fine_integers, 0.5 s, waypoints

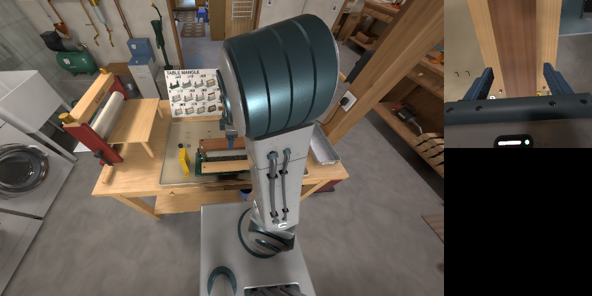R 422 81 218, 0 1 -100, -100 0 0, 78. Base. Camera -4 145 741, 59 -4 -81, -7 -100 0
42169,8071,21810,-22144,22191,12,7825,0,0,0

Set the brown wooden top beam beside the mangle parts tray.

42142,8104,18789,-22248,22082,17,7825,1,4,0
